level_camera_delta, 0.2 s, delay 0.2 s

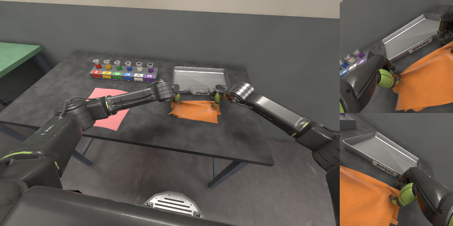R 225 521 486, -16 98 12, 9 -11 99, 17, tips 16 18 124, 16 58 125, 6 43 74, -10 40 66, -21 39 59. L 38 514 479, 18 98 9, -8 11 -99, 0, tips 15 -38 124, 17 -53 125, 6 -45 64, -10 -43 57, -22 -41 52. Base. Head 10 52. Camera 539, 0 79 61, 100 0 0

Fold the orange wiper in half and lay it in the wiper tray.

R501501501501500500483t499517501i499499501m499500500r500500500l500499500 L500500500t501494498i501505498m500500500r500500500l500500500 B500500500
